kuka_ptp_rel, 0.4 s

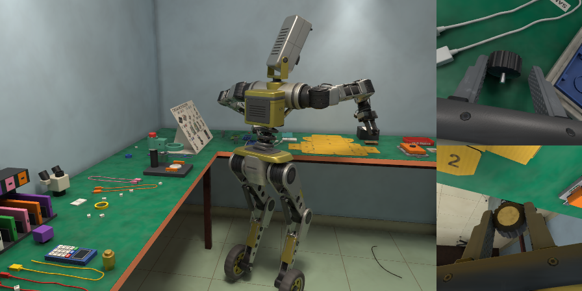R joints 97 24 -120 52 91 -94 136, 554 -330 124, -17 -47 -87, 94 -34 0, 36. L joints 66 61 -95 78 133 -80 61, 362 273 21, -39 -66 -65, -86 51 0, 50. Torso joints 358. Base. Camera -1373 -864 540, 72 64 -26, 66 -75 -1

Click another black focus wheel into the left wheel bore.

R: PTP_REL {A1 -0.02, A2 -0.04, A3 0.00, A4 -0.08, A5 0.01, A6 0.00, A7 -0.04}
R: GRIP(1.3)
L: PTP_REL {A1 7.36, A2 5.19, A3 -3.55, A4 20.41, A5 -23.43, A6 11.70, A7 20.95}
